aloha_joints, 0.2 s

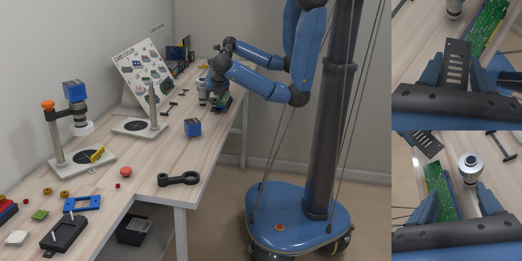R joints 8 -12 125 48 -93 117, 412 -94 105, 31 71 -63, 92 -40 0, 68. L joints 2 -4 124 38 -107 116, 416 97 102, 14 -58 -80, -98 -21 -2, 51. Torso joints 706. Base. Camera 387 1491 646, 7 -89 -45, -100 -7 -2
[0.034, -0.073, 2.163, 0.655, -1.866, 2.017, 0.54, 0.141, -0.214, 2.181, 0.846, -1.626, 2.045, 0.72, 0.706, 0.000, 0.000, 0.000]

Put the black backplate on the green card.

[0.010, -0.065, 2.117, 0.740, -1.907, 1.927, 0.48, 0.141, -0.215, 2.181, 0.846, -1.626, 2.044, 0.72, 0.706, 0.000, 0.000, 0.000]
